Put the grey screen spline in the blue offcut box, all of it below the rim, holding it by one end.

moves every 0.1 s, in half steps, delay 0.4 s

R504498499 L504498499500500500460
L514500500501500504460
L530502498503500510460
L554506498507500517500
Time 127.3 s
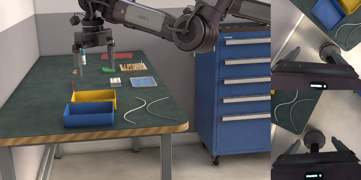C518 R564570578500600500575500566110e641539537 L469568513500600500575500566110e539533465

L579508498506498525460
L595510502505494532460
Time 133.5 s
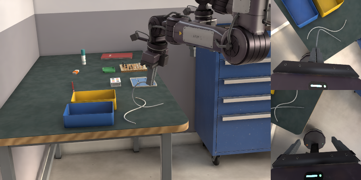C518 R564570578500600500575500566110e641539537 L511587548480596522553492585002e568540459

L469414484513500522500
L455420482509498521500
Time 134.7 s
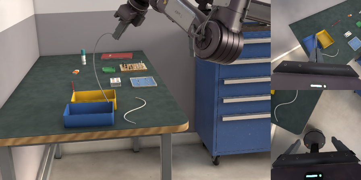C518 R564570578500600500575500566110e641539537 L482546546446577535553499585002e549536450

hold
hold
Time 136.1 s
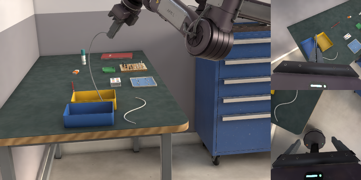C518 R564570578500600500575500566110e641539537 L478546553446577535553498585002e545536458

L500564502501494494500
L501568504501492490500
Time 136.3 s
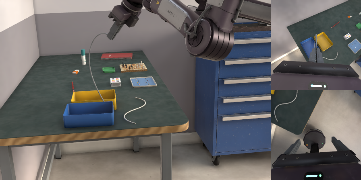C518 R564570578500600500575500566110e641539537 L478548553446577535553498585002e546536458

L499574508500486486500
L494576513499482482500
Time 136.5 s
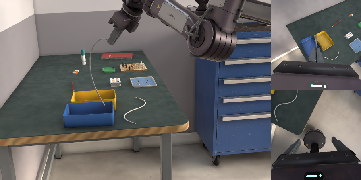C518 R564570578500600500575500566110e641539537 L478554553447577534552498585002e547536457

L492578515500480476500
L492578513500478474500
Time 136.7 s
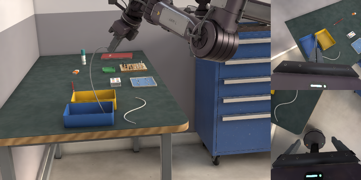C518 R564570577500600500575500566110e641539537 L478562553448579533549496587002e548537457

L493576505500478476500
L491574497499478478500
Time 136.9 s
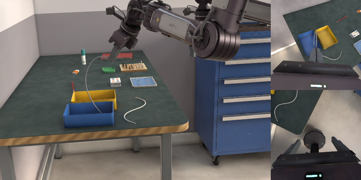C518 R564570577500600500575500566110e641539537 L477570554451582530544494590002e550537460

L493572491499480480500
L492570485501482480500
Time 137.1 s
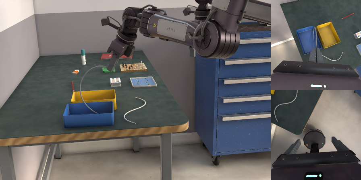C518 R564570578500600500575500566110e641539537 L476579556458587526535489593002e552537467

L491568479501482480500
L493566479499482482500
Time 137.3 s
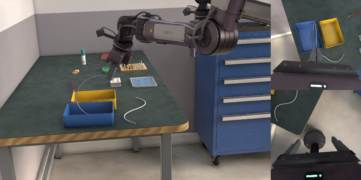C518 R564570578500600500575500566110e641539537 L475588557464590522526487596002e553537473

L495562482500486486500
L496558486501490490500
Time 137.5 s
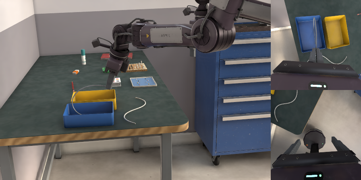C518 R564570578500600500575500566110e641539537 L473597556470593519518485597002e552536478

L499552490501494494500
L499546492499496496500
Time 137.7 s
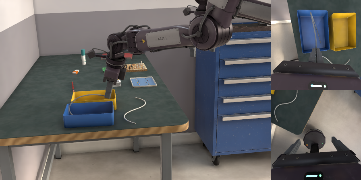C518 R564570578500600500575500566110e642539537 L472604553476595518510484598002e551534482

L501536496
L502526498
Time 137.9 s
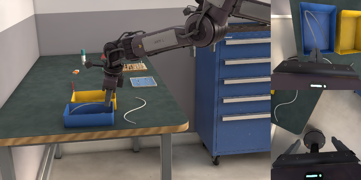C518 R564570578500600500575500566110e642539537 L471612552480597517504484599002e549533485

L504514497
hold
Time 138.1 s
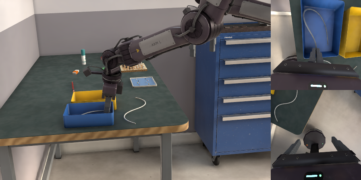C518 R564570578500600500575500566110e642539537 L471618551482597516501484599002e547531487

hold
hold
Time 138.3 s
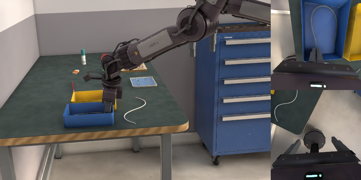C518 R564570578500600500575500566110e642539537 L471622551482597516501484599002e544529489

hold
L502496500
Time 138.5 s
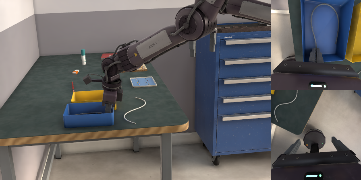C518 R564570578500600500575500566110e642539537 L471623551482597516501484599002e543528490

hold
hold
L502496498
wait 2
L504496499500500500512
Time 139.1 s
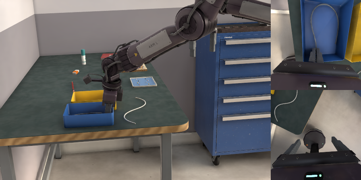C518 R564570578500600500575500566110e642539537 L471623551482597516501484599002e543528490

hold
hold
L502498498
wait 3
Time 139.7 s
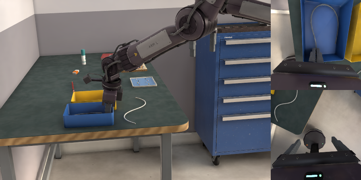C518 R564570578500600500575500566110e641539537 L471623551482597516501484599002e543528490

hold
hold
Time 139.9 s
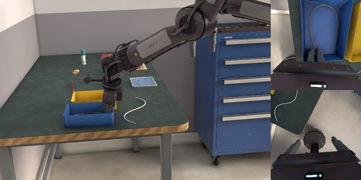C518 R564570578500600500575500566110e641539537 L471623551482597516501484599014e543528490

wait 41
L504494499
L504480499
L504464497
L504444497
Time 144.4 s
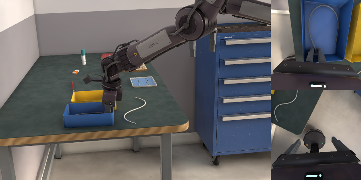C518 R564570578500600500575500566110e642539537 L471623551482597516501484599014e543528490

L504428497500500500530e517514479
L509418493
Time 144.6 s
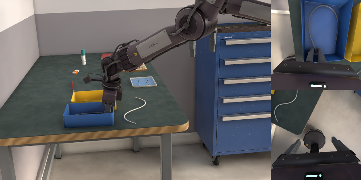C518 R564570578500600500575500566110e642539537 L471622551482597516501484599014e543528490

L514416486
L522418483
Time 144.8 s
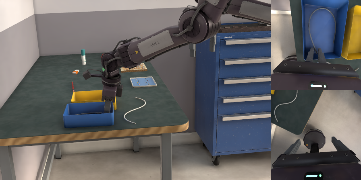C518 R564570578500600500575500566110e642539537 L471617550482597516501484599014e545530488

L525426478
L521446481
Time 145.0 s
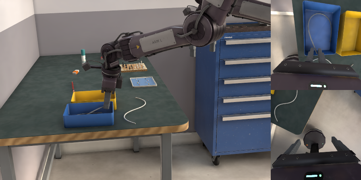C518 R564570578500600500575500566110e641539537 L471609550482597516501484599014e548532486

L512466488
L505482493
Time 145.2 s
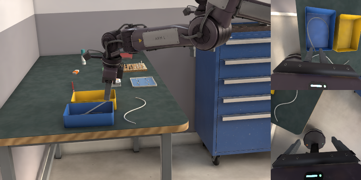C518 R564570578500600500575500566110e641539537 L473599549482597516501484599028e551534482

L502494498
hold
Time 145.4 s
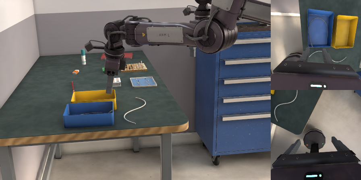C518 R564570578500600500575500566110e641539537 L476592547482597516501484599044e554536479

hold
L502508500496500501460
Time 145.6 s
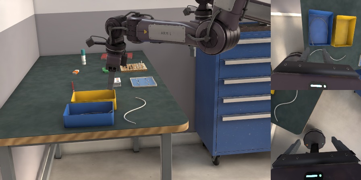C518 R564570578500600500575500566110e641539537 L477589546482597516501484599044e555536478

L498520498494498501460
L494534499490496503460
